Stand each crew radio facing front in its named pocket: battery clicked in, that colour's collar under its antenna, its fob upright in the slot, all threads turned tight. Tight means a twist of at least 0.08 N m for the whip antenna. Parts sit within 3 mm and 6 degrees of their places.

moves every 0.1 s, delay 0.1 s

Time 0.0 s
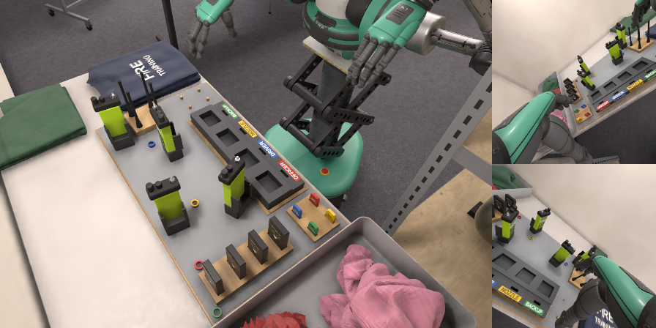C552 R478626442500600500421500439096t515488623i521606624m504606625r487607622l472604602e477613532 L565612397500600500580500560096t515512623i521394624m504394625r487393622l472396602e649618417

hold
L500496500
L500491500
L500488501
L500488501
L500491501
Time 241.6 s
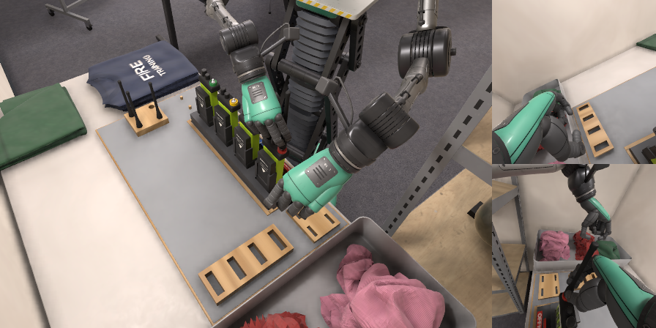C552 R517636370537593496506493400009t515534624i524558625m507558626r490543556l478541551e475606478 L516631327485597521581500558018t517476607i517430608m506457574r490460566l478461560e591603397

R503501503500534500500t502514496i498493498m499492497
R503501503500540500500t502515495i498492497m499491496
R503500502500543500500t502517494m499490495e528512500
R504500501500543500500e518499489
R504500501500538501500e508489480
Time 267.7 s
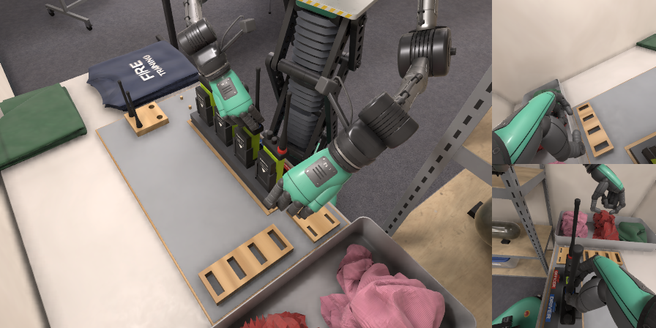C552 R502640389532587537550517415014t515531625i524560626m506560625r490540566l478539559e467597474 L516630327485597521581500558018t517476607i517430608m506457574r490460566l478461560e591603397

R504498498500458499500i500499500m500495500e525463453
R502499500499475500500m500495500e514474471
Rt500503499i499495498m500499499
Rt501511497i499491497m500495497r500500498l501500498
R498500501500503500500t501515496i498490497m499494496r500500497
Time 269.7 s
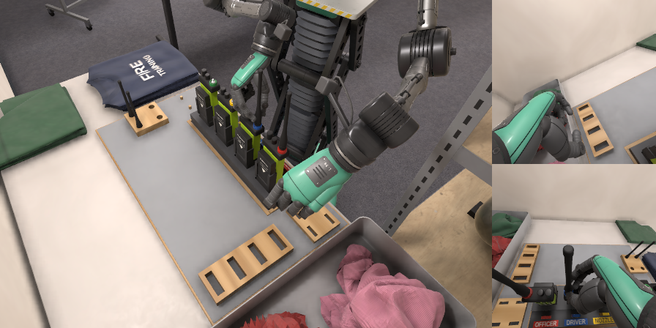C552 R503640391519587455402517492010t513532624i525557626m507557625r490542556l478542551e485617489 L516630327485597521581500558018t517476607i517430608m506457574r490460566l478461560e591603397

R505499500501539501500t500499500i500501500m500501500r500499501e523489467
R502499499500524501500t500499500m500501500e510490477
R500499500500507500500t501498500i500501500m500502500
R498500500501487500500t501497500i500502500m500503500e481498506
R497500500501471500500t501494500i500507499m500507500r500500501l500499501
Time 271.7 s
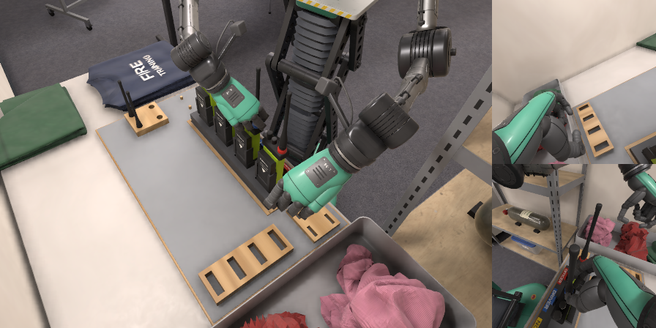C552 R503639389520587544574517435014t515531625i524561626m506559625r490540566l479539560e470587464 L516631327485597521581500558018t517476607i517430608m506457574r490460566l478461560e591603397

R500500500500491500500i500501500m500498500
Rt501510498i499496499m500498499r500500499l500500499
R498500501500503501500t501517495i498492498m499495497r500500497l500500497
R497500502500515501500t502522492i498490496m499491495l501500497e481508518
R497501502500529500500t502520493i498490496m499490495r500500497
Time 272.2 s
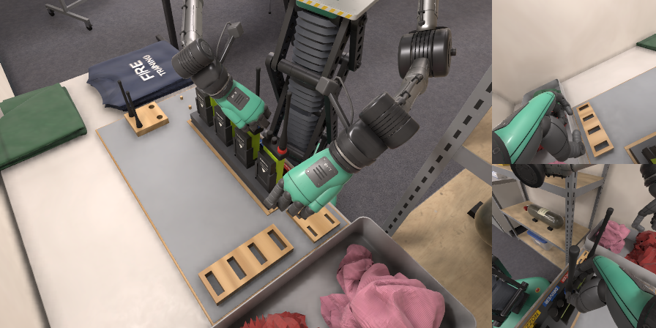C552 R503639389519587545574517435010t514534624i524560625m506559625r490540564l479539557e469586464 L516630327485597521581500558018t517476607i517430608m506457574r490460566l478461560e591603397

R497501504500542500500i498490496r500500497l501501497
R497501505500549500500t504519494
R498500505500551500500r500500497l500500498
R499500505500551500500r500500497l500500498
R501500504500551500500
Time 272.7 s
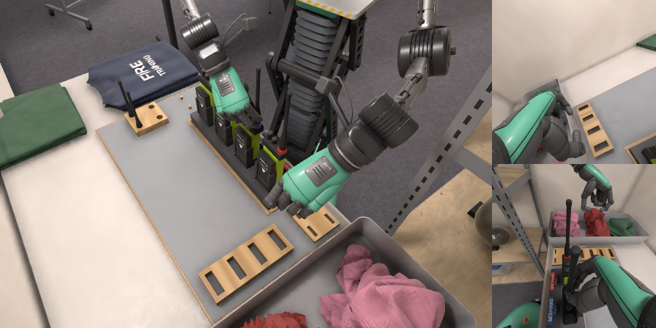C552 R502639390545588516502517402010t514534624i523560625m506558625r490540559l479540554e454594487 L516630327485597521581500558018t517476607i517430608m506457574r490460566l478461560e591603397

R502501504500551500500e503520525
R503501504500551499500r500501498l500501498
R503501504500552500500
R504501504500553500500
R504501503500554500500r499501499l500501499e536521483
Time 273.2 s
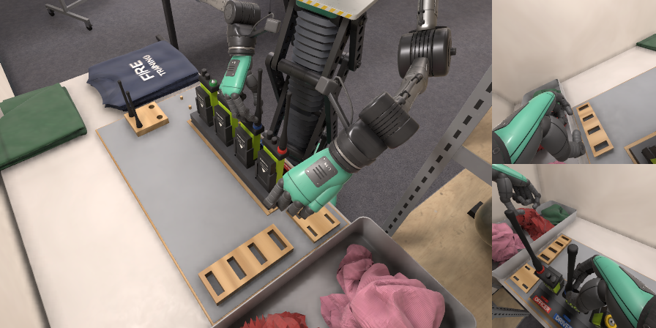C552 R503639391541588474423517438010t514534624i523560625m505558625r490541557l479541551e461606493 L516630327485597521581500558018t517476607i517430608m506457574r490460566l478461560e591603397

R504500502501554500500e538513473
R505500501501553500500t504516494i499491497m500492496e543509467
R505500501501548501500t502507498i500496499m500497499e545506468
R505500501501541501500t500499500i500501500m500501500r501499500l500499500e540501470
R504499500501527500500t500499500e525497479
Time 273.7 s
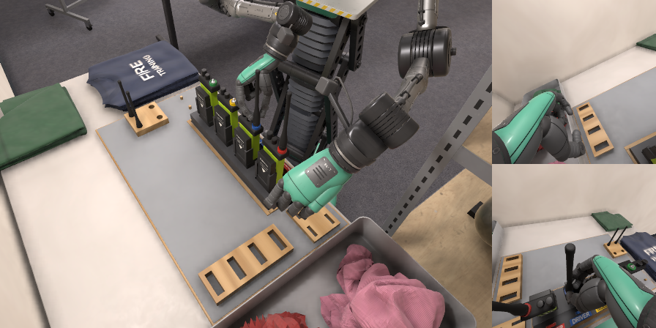C552 R503639391506587452403517519011t513533624i524561626m506559625r490541556l478541551e481611480 L516631327485597521581500558018t517476607i517430608m506457574r490460566l478461560e591603397

R502500500t500498500i499501500m500502500
Rt501497500i499502500m500502500
Rt501495500i500504500m500505500r500500501l501500501
Rt501495500i500505500m500507500r500498503l501499503
Rm501506500r499500505
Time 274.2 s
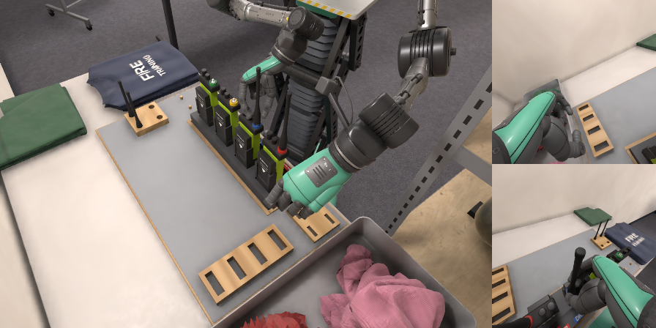C552 R503639391501588452406517528022t514528624i523565625m506565625r491540558l479540552e484610477 L516630327485597521581500558018t517476607i517430608m506457574r490460566l478461560e591603397

R500500500500499500500t501498500m501503500r499500504l500499505
R499500500500488500500r499502505
R497501500500472500500r500501504
R494501500500458500500l500500502e456494526
R494501499500449500500r500500502e449488530
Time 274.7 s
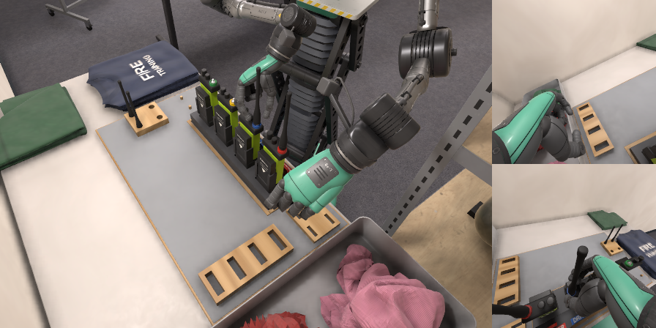C552 R503640391517588455402517495026t515526624i523567625m507568625r490541564l478539557e474609483 L516631327485597521581500558018t517476607i517430608m506457574r490460566l478461560e591603397

R495501498500445500500l501500502e451482530
R496501497500444499500r500499501e457478525
R497499496500443499500
R497499495500443499500
R497498495500446499500
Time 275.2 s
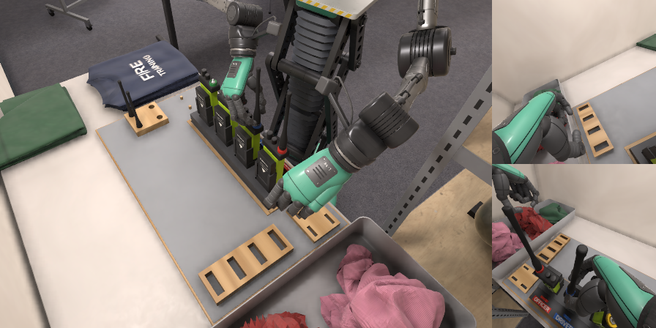C552 R503640390547588491451518415026t515526624i523567625m507568625r490540566l479539559e454598492 L516630327485597521581500558018t517476607i517430608m506457574r490460566l478461560e591603397

R497499495500449499500e489475482
R499499495499451499500t500504500i501495500m500495500e499479473
R500498494499450499500
R502498495500449499500t500504500i500494500m500495500
R503499495500449499500t500504500i500494500m500495500
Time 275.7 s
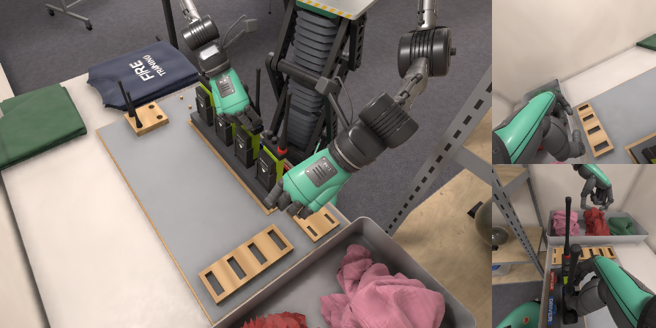C552 R502640390537587532537518409018t515530624i524562626m507563625r490540566l479539559e456589478 L516630327485597521581500558018t517476607i517430608m506457574r490460566l478461560e591603397

R504499496499450500500i500496500m500495500
R504499498499456500500t500503500i500500499m500495500
R503500500500463500500t500499500m500495500e546471456
R500499500500476501500t500501500i499498500m500499500
Rt501507498i499494499m500497498
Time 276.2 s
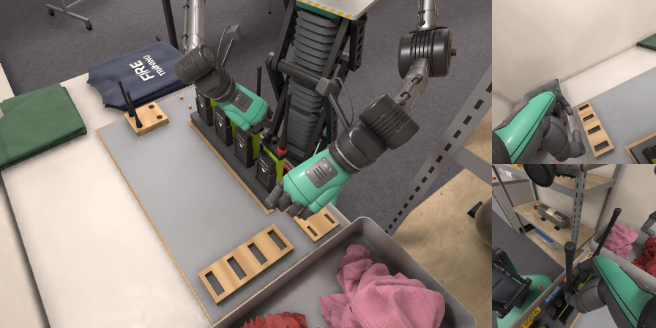C552 R503640389508587548587517454013t515531624i524561625m507557626r490540566l479539559e478578455 L516631327485597521581500558018t517476607i517430608m506457574r490460566l478461560e591603397

Rt501515496i499491498m499494496r500500497l500500498
R498500501500501500500i499491497
R498501501500511500500r500500497l501500497
R498501501500524500500i498490497m500497499r500500497
R496501503500536500500t502513496i497489496m500498500r500500497l501501498
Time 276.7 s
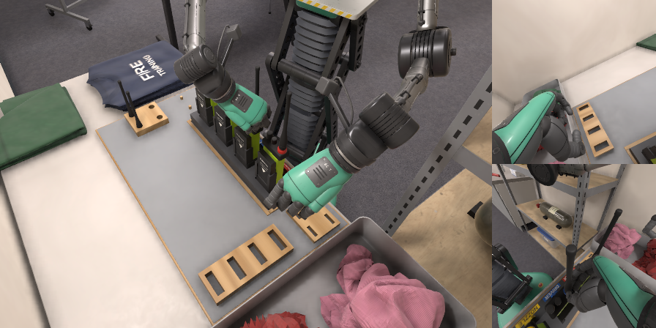C552 R503640389514588546580517443007t514535624i525560626m506553623r490540562l479539556e471580460 L516631327485597521581500558018t517476607i517430608m506457574r490460566l478461560e591603397

R496500505500544500500t503515495i497487496r500500497l500500498e448513549
R497500506499548500500t504518494i497486495m500497499r500500497l500500498e453508550
R498500506499549499500l500500498e462503546
R500501505500547499500i497485495m500496499r500501498l500501498e473502539
R501501505500545499500i497484494r500501498l500501498e483504531
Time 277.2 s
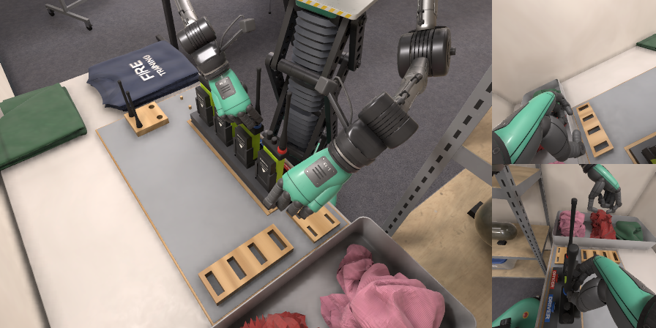C552 R502640390543588521513517402004t513537623i525560626m506552623r490540558l479540553e449584482 L516630327485597521581500558018t517476607i517430608m506457574r490460566l478461560e591603397

R502501504500544500500
R502501505500546500500t506516494i495482493m500500501r500501499l500501499
R502501504500547500500
R503501504499549500500
R503501503500552501500t507516494m500502501r499501499
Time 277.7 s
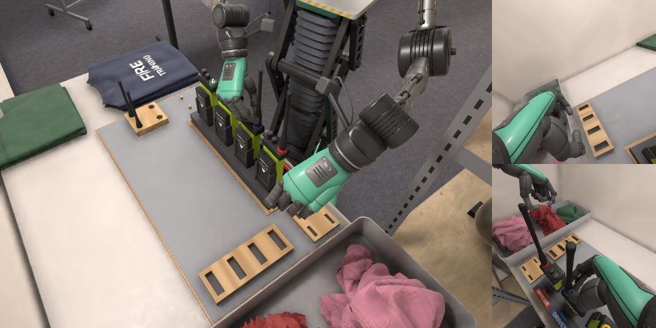C552 R502640391545588483438517424002t512538623i524561626m505549623r490541557l478541551e449591490 L516630327485597521581500558018t517476607i517430608m506457574r490460566l478461560e591603397

R503501503500553501500e530525480
R504501502500553501500t507515495
R504501501500550501500t504507498i499491497m500501500e541518470
R504501501500544501500t500499500i501500500m500500501r501500500e541513472
R503500501501530501500i500501500m500501500
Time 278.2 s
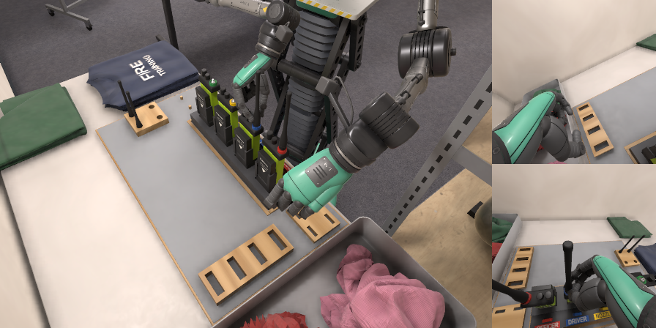C552 R503640391515587454401517499003t512537623i525561627m505550623r490542556l478541551e467601478 L516630327485597521581500558018t517476607i517430608m506457574r490460566l478461560e591603397

R501501501501514500500t500498500i499502500m500502500
R499501500501495500500t501498500i499502500m500503500
R497501499500477500500t501497500i499503499m500504500
R495501499500463500500t502491501i499507499m500516502r500498503l500499503e464488522
R495501498500453500500t502492501i500505499m501519503r499498506e458482527
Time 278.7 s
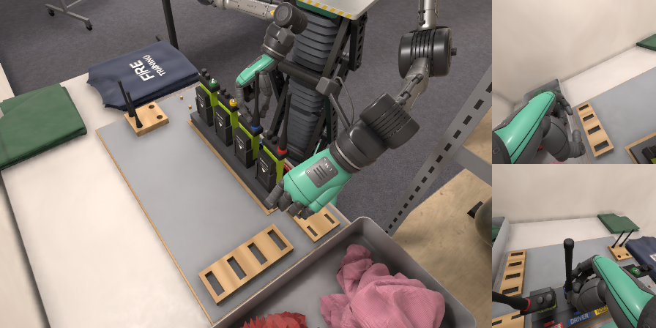C552 R503640391523588458403517483014t513532623i523566626m505556623r491541557l478541552e463600481 L516630327485597521581500558018t517476607i517430608m506457574r490460566l478461560e591603397

R496500497500448500500i500502499m501519502l501497504e461478527
R497499496500447499500m501507501l501499505e467475522
R497498496500448499500t501499500i500499500m500498500r500500502
R497499496500450499500r500500502
R498498496500452500500r500500502l500500502
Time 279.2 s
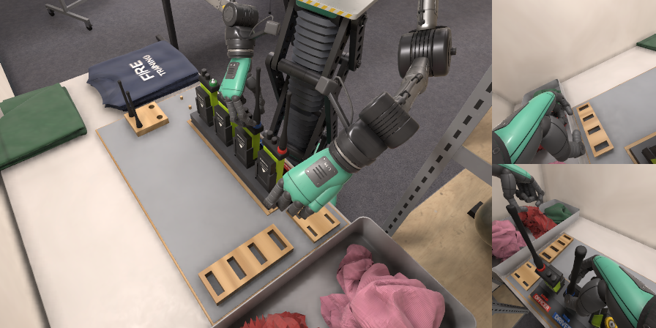C552 R503640390547588493454518413027t515526624i523568625m506569625r490540563l479539558e448588489 L516630327485597521581500558018t517476607i517430608m506457574r490460566l478461560e591603397

R498498495500455500500i500499500r500500502e496478484
R499498495499457499500t500501500i500498500m500498500r500500502e503485479
R500499495500457499500t500504500i500495500m500495500
R502499495500455499500
R503498495500452499500t500504500i500495500m500495500
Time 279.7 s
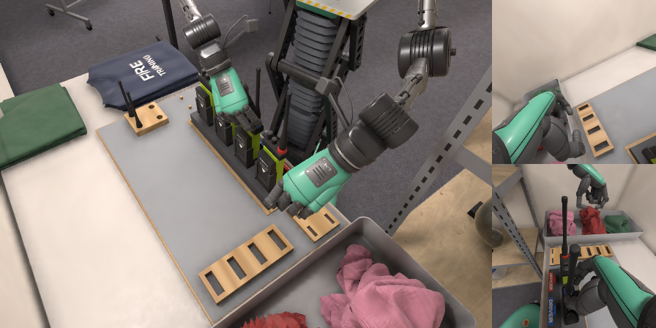C552 R502640389539587529529518406020t515529624i523564625m506564625r490540566l479539560e452582478 L516630327485597521581500558018t517476607i517430608m506457574r490460566l478461560e591603397

R504499496499451500500t500503500i500495500m500495500
R504499497499453500500t500503500i500495500m500495500
R503500499500459500500t500504500i500499500m500495500e551481455
R502499500500469500500t500499500m500495500
R499498500499484501500t500502499i500496499m500499499
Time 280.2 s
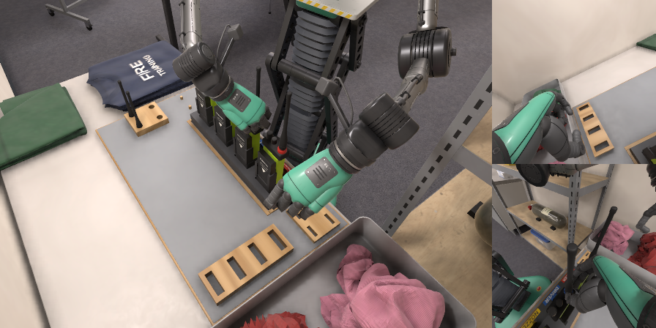C552 R503640389510587548586517452013t515531625i524561626m506558626r490540566l479539560e476577456 L516630327485597521581500558018t517476607i517430608m506457574r490460566l478461560e591603397

Rt501510497i499492498m500497498r500501498l500500498
Rt502516495i499491497m500496497r500500497
R497501501500505500500m500495498r500500497l501500497
R497501500500517500500r500500497
R497501501500530500500t502514496i498491497r500500497l501501497e452509533
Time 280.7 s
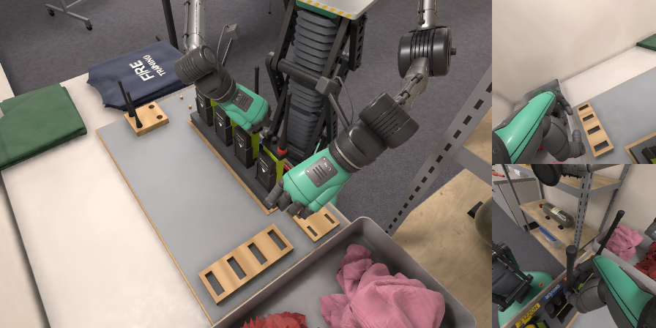C552 R503640389512588547583517447009t515534624i524560626m506557625r490540562l479539557e473578458 L516631327485597521581500558018t517476607i517430608m506457574r490460566l478461560e591603397

R496501504500542500500t503515495i498489496m499494497r500500497
R496501505500549500500t503517494m499493496r500500497l500500498
R497500506500550500500t504518494i497488496r500501497l500500498
R499500505500548499500i497487495m500497499l500500498e469502541
R501501504499546499500t505515495m500498500r500501498l500501498e481512537
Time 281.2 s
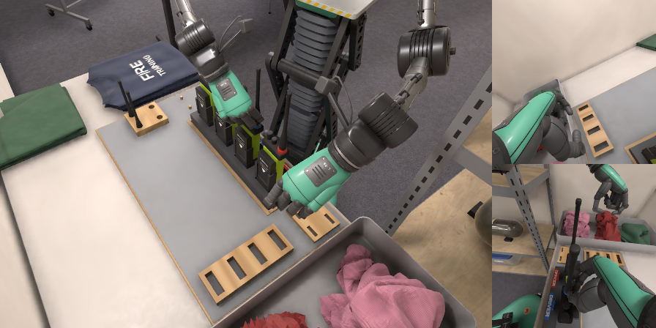C552 R502640390541588525520518404003t512537623i525561626m505550621r490541558l479540553e449580480 L516630327485597521581500558018t517476607i517430608m506457574r490460566l478461560e591603397

R501501504500545500500e491519530
R501501504500545500500t507514495i496485494r500501499l500501499
R502501504500547500500
R502501504499549500500
R503501504499551501500r499501499l500501499
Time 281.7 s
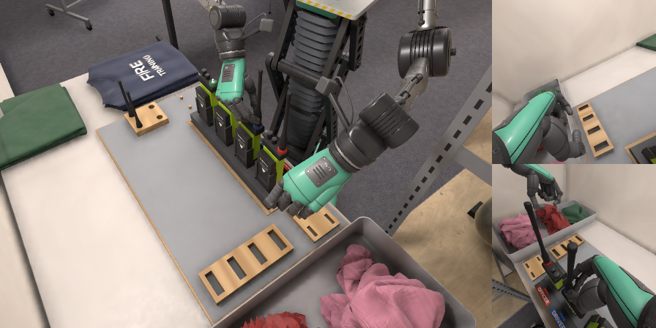C552 R502640391546588486443518420003t513537623i525561626m505549621r490542557l478541552e448589490 L516630327485597521581500558018t517476607i517430608m506457574r490460566l478461560e591603397

R504501503500552501500e527525484
R504501502500553500500e535523475
R504500501500552501500t505509497i498490497e540520471
R504500501500547501500t501502499i499498499e542516471
R504500501500537501500t500499500i500501500m500501500e536511477
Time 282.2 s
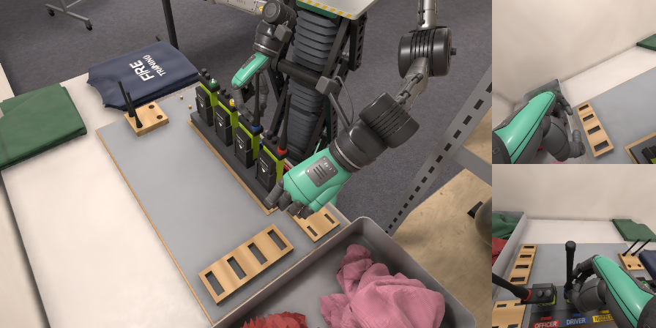C552 R503640391518588455402517494004t513536623i525561626m505549621r490542556l478542551e466600479 L516630327485597521581500558018t517476607i517430608m506457574r490460566l478461560e591603397

R502500501500521501500t500499500i500501500m500502500
Rt500498500i500501500m500503500
Rt501497500i500502499m500504500
Rt501492500i499506499m500513502r500500502l501498502
Rt502493501m501517504r500499504l500499502
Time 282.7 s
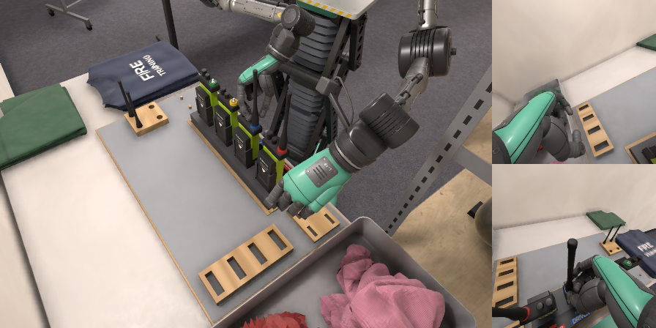C552 R503640391509588453402516512013t513532623i525566626m505554621r490542556l478542551e471602476 L516630327485597521581500558018t517476607i517430608m506457574r490460566l478461560e591603397

Ri499504499m501519504r501497505l501498505
Rt501498501i499500500m501511503r500499506l500499503
Ri500499500m500501501r500500504
Ri500498500r500501503l500500502
Rm500496500r500500502
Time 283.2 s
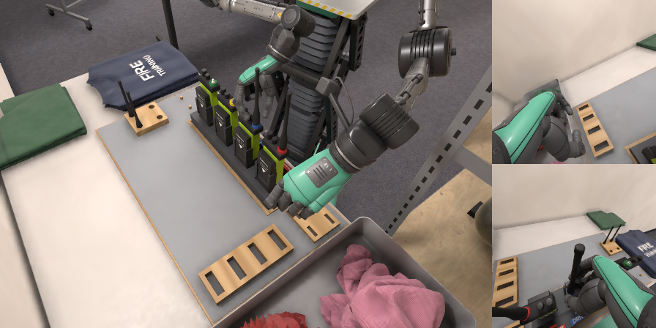C552 R503640391509588453402516512027t514527624i524568625m506569625r490541564l478540556e471602476 L516631327485597521581500558018t517476607i517430608m506457574r490460566l478461560e591603397

Ri500499500r500500502
Rm500499500l500500502
hold
R499500500500494500500r500499501
R498500499500479499500l501500501
R496501499500463499500e464489523
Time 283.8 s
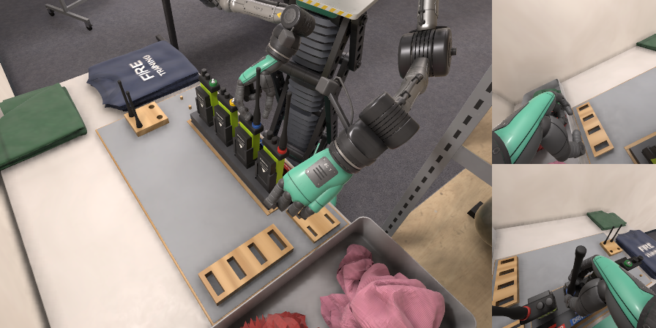C552 R503640391512588454402516506025t514527624i524567625m506567625r490540566l478540559e468601478 L516631327485597521581500558018t517476607i517430608m506457574r490460566l478461560e591603397

R495500498500451499500e456481529
R495500498500444499500e457476530
R496499496500441499500e463472525
R497499496500442499500t501504500i500497500m500496500e472471514
R498498495499448499500i500496500m500495500e482474502
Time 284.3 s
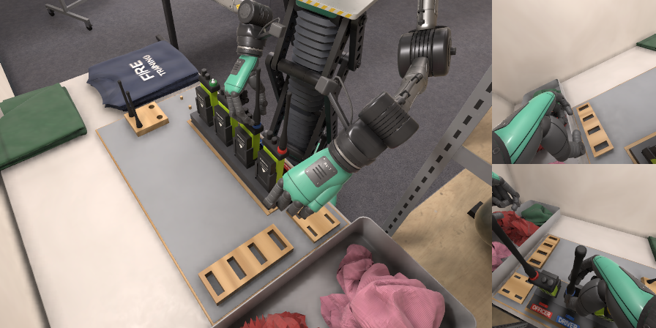C552 R503640390544588482435518426025t514527624i524567625m506567625r490540566l479540559e449589489 L516630327485597521581500558018t517476607i517430608m506457574r490460566l478461560e591603397

R498498495499454499500t500504500i500496500m500495500
R499498495499457499500t500503500i500496500m500495500e498481485
R499498495499457499500t500499500i500496500m500495500e506488479
R500498495499458500500t500498500i500496500m500495500
R502499496499458500500i500496500m500495500
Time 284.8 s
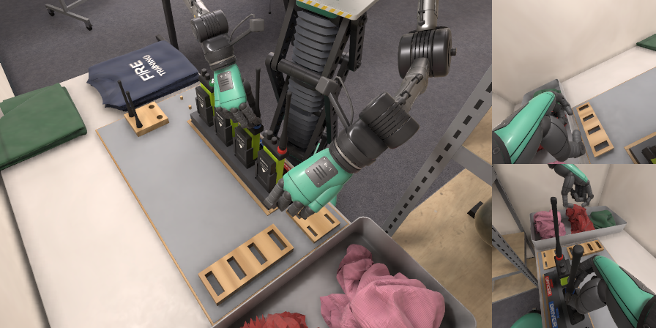C552 R502640390544588520510517402015t515530624i524561625m506559625r490540566l479540559e449582481 L516630327485597521581500558018t517476607i517430608m506457574r490460566l478461560e591603397

R503499497499459499500i499500500m500495500
R503499498500471499500i500501500m500494500
Rt500503499i500498499m500499499
Rt501508499i500495499m500498498r500501498l500500499
R499500502499501500500r500500497l500500498
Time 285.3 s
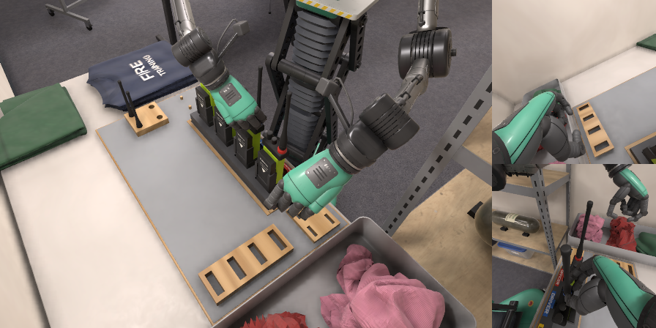C552 R503640389531587538554517418011t515530624i524559625m506554625r490540566l479540559e458582471 L516631327485597521581500558018t517476607i517430608m506457574r490460566l478461560e591603397

R498500502499513500500t501507499i499495499m500497499r500500497l500500497
R498500503500529501500t500507498i498493498m500497499r500500497
R498500504500539501500t501509498i498491498m500496499r500500497l500500498e473494532
R499500505500542500500t502510497i498491497r500500497l501501498e477496531
R501500505500544499500t503512497i499491497m500497499l501501498e489514530
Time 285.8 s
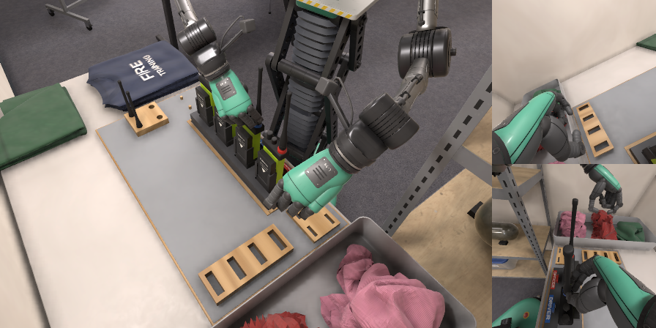C552 R502640390542588522516517403005t513533624i524558626m506549624r490540561l478540556e448581483 L516630327485597521581500558018t517476607i517430608m506457574r490460566l478461560e591603397

R503501505500546499500t504513497i498490497m499497499r500501498l500501498e505537529
R503501504500548500500t505513496i498489496e514542523
R502501504500552500500t505513496i497487496m500497499r500501498l500500499
R503502504500556500500t505514496i497485495m500496498l500500499
R504501503500559500500t506515495m500496498r500501498
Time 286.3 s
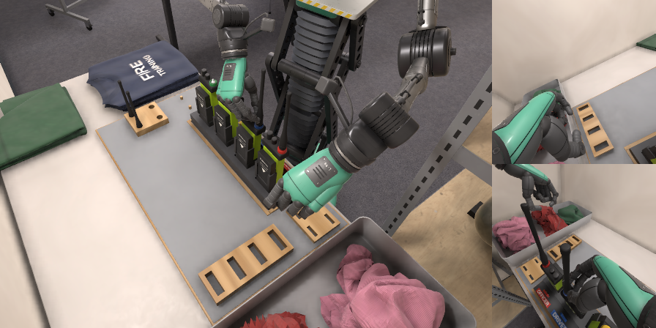C552 R502640391545587482437517424001t513536623i524559626m506547623r490541559l478541553e454598492 L516631327485597521581500558018t517476607i517430608m506457574r490460566l478461560e591603397

R505501502501560500500t505515495m499496498l500501499e542522471
R505500502501555501500t502507498i499493498m500499499r500501500e542513465
R504500501501548501500t500499500i500501500m500501500r500499501l500500501e542508467
R503500501501532501500i499502500m500502500r500499501
Rt501498500i499503500m500502500
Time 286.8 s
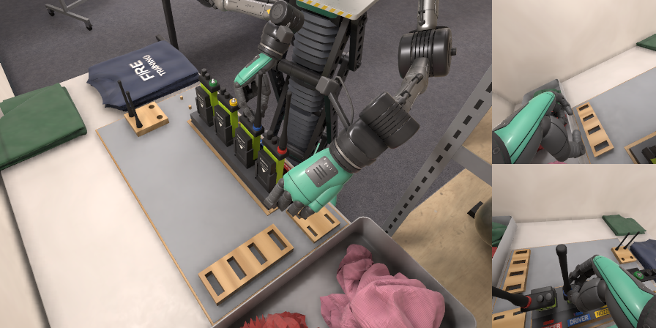C552 R503640391513587453402518505003t512535624i525559627m506547623r490541558l478541553e473606479 L516630327485597521581500558018t517476607i517430608m506457574r490460566l478461560e591603397

R498501500501492500500t501498500i500503500m500503500
R497501499501473500500t501496500i500504500m501504501
R495501499501457500500t502489500i500508499m501517502r500500503l500500502e459487525
R495501498500447500500i500506499m501520503r500499504e454480529
R496500497500443499500t501495501i500503499m500520502l501498503e457475527
